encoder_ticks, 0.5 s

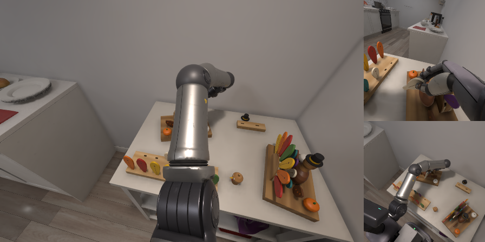R joints 157 60 -103 67 69 -105 -94, 124 -577 1016, 16 58 -80, 97 -25 1, 1, tips 13 33 104, 20 47 105, 6 47 105, -9 35 47. Torso joints 780. Base. Head -78 45. Camera 67 -83 1455, 15 -69 -71, -98 -21 0
3837,2727,879,2814,2828,858,974,1,13,33,104,20,47,105,6,47,105,-9,35,47,780,0,0,2048,1163,2560

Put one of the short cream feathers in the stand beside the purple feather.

3840,2837,750,2751,3067,831,1167,0,14,48,98,19,40,103,5,39,102,-9,36,47,780,0,0,2048,1164,2560
